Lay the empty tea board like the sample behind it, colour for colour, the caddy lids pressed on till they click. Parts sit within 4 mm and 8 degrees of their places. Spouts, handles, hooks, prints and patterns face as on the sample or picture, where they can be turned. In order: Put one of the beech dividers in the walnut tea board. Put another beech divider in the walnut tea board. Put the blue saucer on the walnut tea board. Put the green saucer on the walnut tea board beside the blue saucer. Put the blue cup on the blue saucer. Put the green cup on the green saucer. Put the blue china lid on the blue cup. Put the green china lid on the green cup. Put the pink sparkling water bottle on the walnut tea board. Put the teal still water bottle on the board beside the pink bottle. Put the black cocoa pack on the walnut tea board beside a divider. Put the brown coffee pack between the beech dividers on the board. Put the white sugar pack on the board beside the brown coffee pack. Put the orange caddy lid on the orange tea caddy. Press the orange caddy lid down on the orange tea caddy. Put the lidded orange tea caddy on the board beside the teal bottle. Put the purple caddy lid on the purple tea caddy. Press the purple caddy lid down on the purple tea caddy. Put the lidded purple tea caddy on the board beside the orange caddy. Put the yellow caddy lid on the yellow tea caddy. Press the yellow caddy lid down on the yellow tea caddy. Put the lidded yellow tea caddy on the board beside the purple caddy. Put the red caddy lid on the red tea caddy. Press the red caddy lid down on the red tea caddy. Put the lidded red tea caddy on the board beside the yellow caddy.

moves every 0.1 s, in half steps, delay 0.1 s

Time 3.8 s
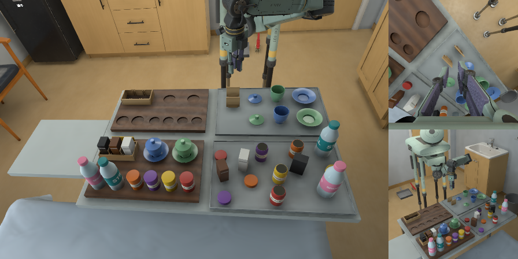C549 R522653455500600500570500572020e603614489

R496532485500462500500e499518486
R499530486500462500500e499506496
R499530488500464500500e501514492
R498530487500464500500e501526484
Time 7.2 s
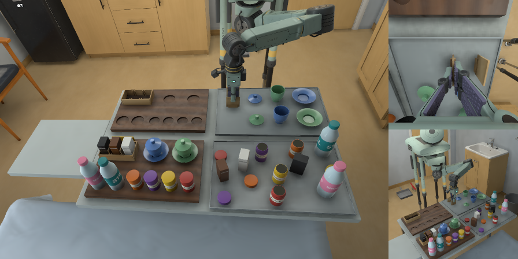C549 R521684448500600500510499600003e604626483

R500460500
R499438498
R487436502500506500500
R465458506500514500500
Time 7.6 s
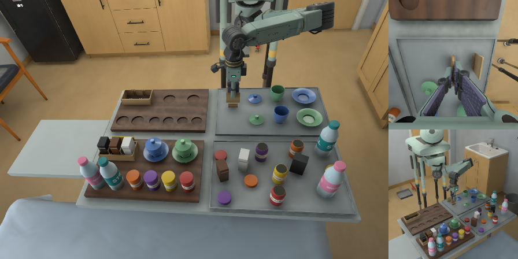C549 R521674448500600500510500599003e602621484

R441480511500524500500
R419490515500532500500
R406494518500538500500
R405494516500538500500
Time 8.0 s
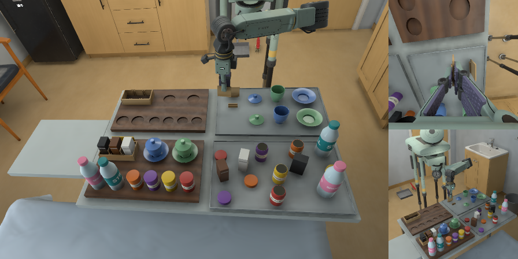C549 R507670451500600500529499596003e590620476

R403494517498540501500
R403494517498540501500
R402494519500540503500
R403494517501538502500
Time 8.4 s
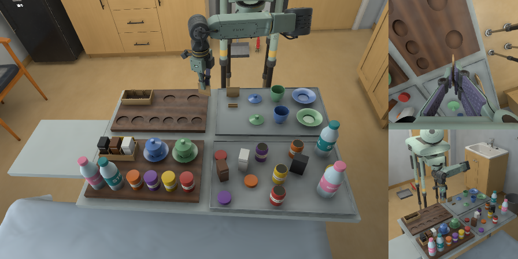C549 R486668454501600500556499583003e572620468

R405494516500538500500
R405494516498538501500
R402494519498540501500
R403494517498538501500
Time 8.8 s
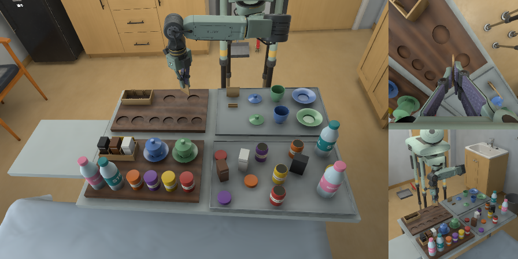C549 R466667458501600500577499564003e551621465

R405494516500538503500
R403494517501540502500
R403494517500540500500
R403496517498538501500
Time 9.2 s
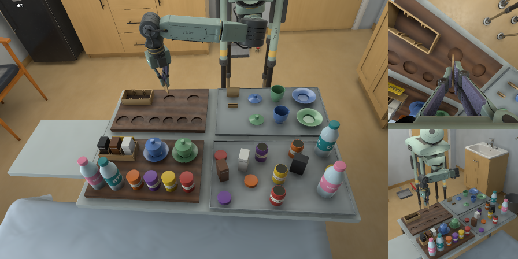C549 R445666461501600501592499540003e531623466

R402494519498540501500
R403494517500540503500
R406494518500538503500
R409494515498536501500
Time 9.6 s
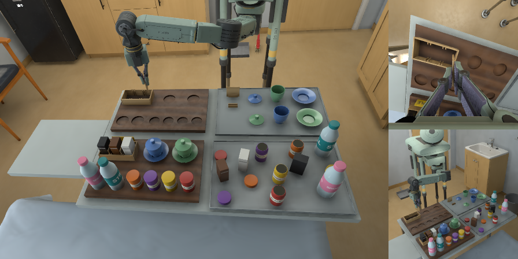C549 R425665465501600501599499512003e509625473

R422502513498532501500
R444518509498522501500
R468528504498512501500
R486532501498506501500
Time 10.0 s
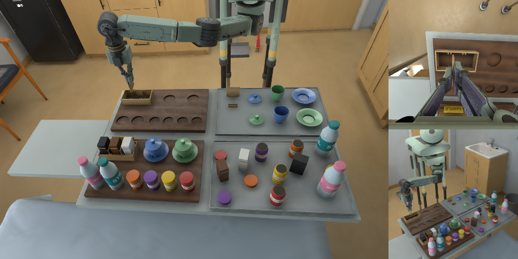C549 R410666468501600500600499492003e496628481

R497524500
R502512499
R500502497
hold
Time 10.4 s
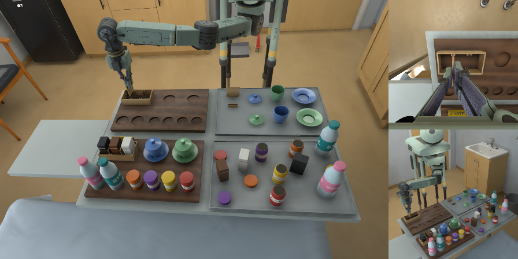C549 R410670468500600500600500490003e496629480

hold
hold
R500506497
R500514497
R500522497
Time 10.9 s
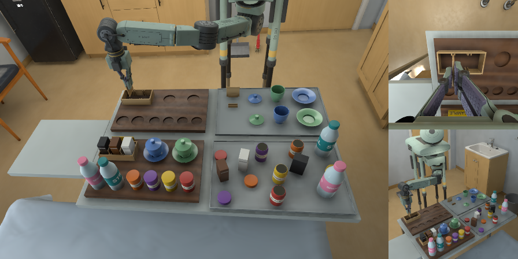C549 R409671467500600500600499490003e497630480

R499526498
R500534500
R500540500
R500534500
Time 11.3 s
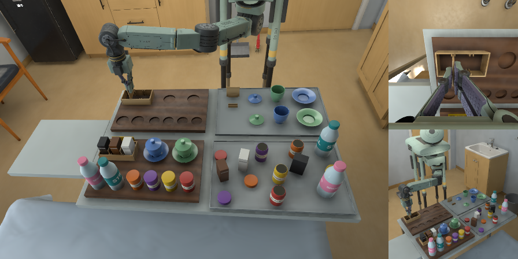C549 R409677467501600500600499490003e497633478

R500524500501500502500
hold
hold
hold
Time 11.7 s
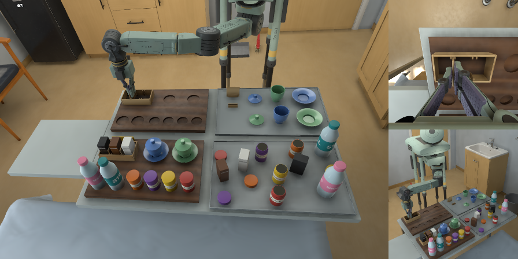C549 R409681467500600500600500490003e498635477

R500504500500500500510
hold
hold
hold
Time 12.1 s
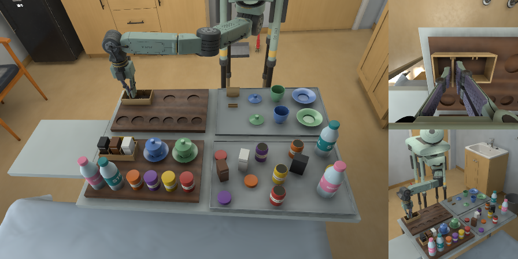C549 R410682467500600500600500490016e498635477

R500496500
R500486500
R500472500500500500504
R504454499500498500500
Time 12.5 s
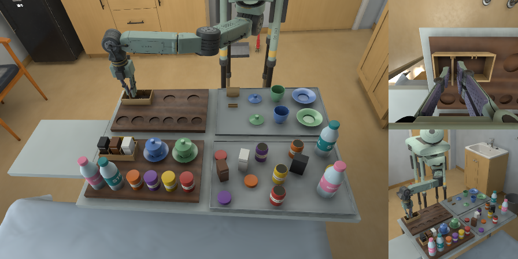C549 R409679467500600500600500490017e498633477

R513446500500494500500
R534458499500486500500
R558480497500478497500
R579494496502468499500
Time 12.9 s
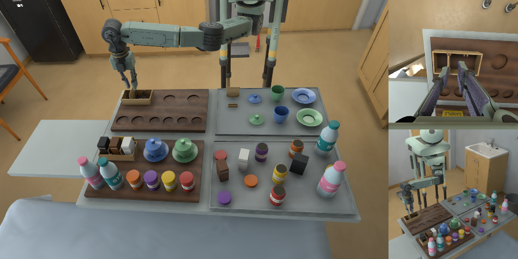C549 R416671467500600500600500500020e504629475

R590498497500464500500
R596498498500462500500
R596496498502462499500
R598496497502460499500
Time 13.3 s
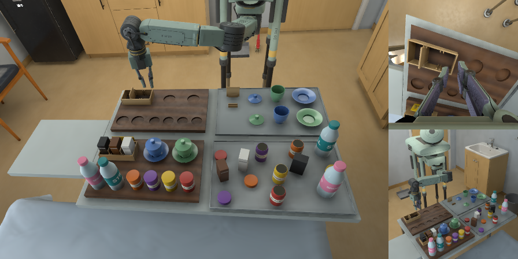C549 R436670467499600499596501527020e525626467

R598498497502460499500
R599498499502460499500
R598496497502462499500e597480500
R598496497502460499500
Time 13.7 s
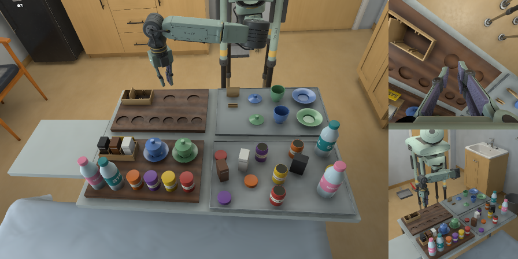C549 R457670466499600499585501553020e546622465

R598496497502460499500
R596498498502462499500
R596498498502462499500
R595496497502462499500e589508516
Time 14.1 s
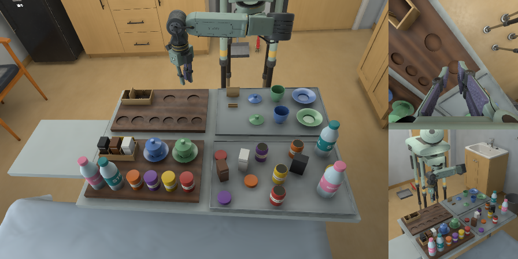C549 R477669466499600499567501575020e567620468

R598496497502460499500e588524514
R598498497502460499500e590520523
R596498495502462499500e588508534
R598496497502462499500
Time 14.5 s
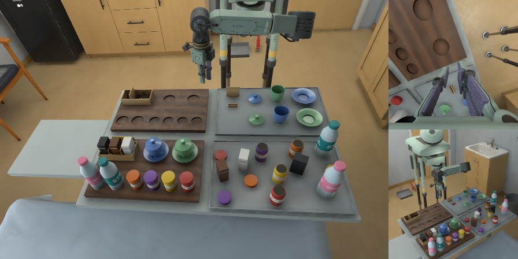C549 R498668465499600500543501590020e587623473

R596496498502462499500
R593498498502462499500
R583500498500466497500
R563512498500474497500
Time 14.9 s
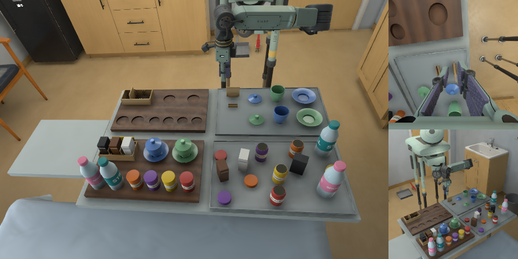C549 R517668465500600500517500599020e604624484

R543524498500482500500
R522532499500492500500
R507530500
R500520500
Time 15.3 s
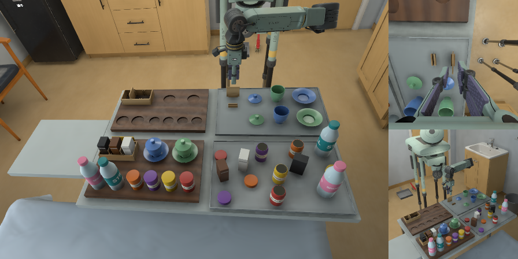C549 R523674465500600500509500600020e609627488

hold
hold
hold
R497508500
R496518498
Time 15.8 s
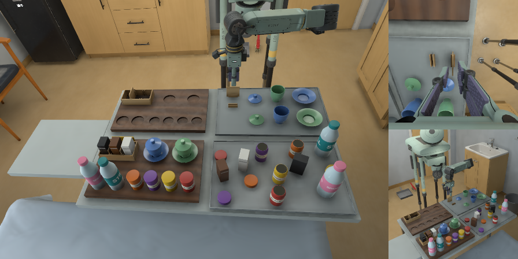C549 R523675464500600500509500600020e609627487

R496532498
R496542498
R497538500500502500500
R498524501
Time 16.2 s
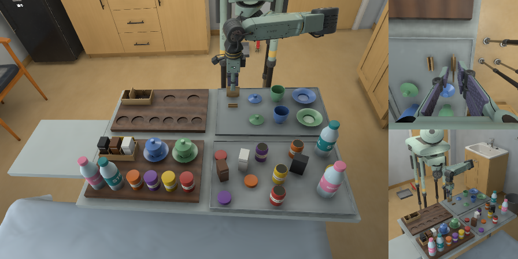C549 R522682464500600500509500600020e609630486

R501512502
hold
hold
R500500500500500500480
hold
